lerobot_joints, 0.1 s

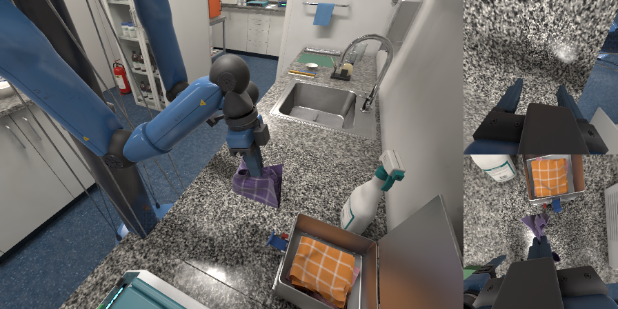R joints -21 18 113 -9 -114 19, 536 -76 216, 32 -3 -95, -5 -100 1, 4. L joints -18 6 108 0 -113 -80, 445 97 91, 2 0 -100, -99 13 -2, 71. Torso joints 815. Base. Camera 614 -431 580, -28 70 -66, 93 38 1
{"right_j1.pos": -20.8, "right_j2.pos": 17.9, "right_j3.pos": 113.4, "right_j4.pos": -8.8, "right_j5.pos": -113.7, "right_j6.pos": 18.8, "right_grip.pos": 4, "left_j1.pos": -18.3, "left_j2.pos": 5.9, "left_j3.pos": 107.5, "left_j4.pos": -0.5, "left_j5.pos": -112.6, "left_j6.pos": -79.6, "left_grip.pos": 76, "t1.pos": 815.3, "forward.pos": 0.0, "left.pos": 0.0, "turn_left.pos": 0.0}

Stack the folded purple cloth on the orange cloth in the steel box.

{"right_j1.pos": -17.1, "right_j2.pos": 25.3, "right_j3.pos": 103.7, "right_j4.pos": -6.7, "right_j5.pos": -113.3, "right_j6.pos": 15.4, "right_grip.pos": 0, "left_j1.pos": -18.2, "left_j2.pos": 6.0, "left_j3.pos": 107.3, "left_j4.pos": -0.5, "left_j5.pos": -112.5, "left_j6.pos": -79.6, "left_grip.pos": 76, "t1.pos": 815.3, "forward.pos": 0.0, "left.pos": 0.0, "turn_left.pos": 0.0}
